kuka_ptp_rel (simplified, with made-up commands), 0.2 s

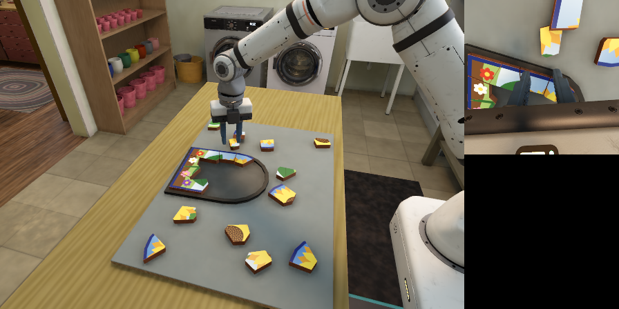R joints 19 38 88 1 54 44, 626 -166 68, 0 0 -100, -90 -44 0, 32. Torso joints 492. Camera 423 511 539, 23 -77 -60, -96 -28 -1

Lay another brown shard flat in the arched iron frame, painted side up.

PTP_REL {A1 0.03, A2 -0.07, A3 0.05, A4 0.07, A5 0.00, A6 -0.23}
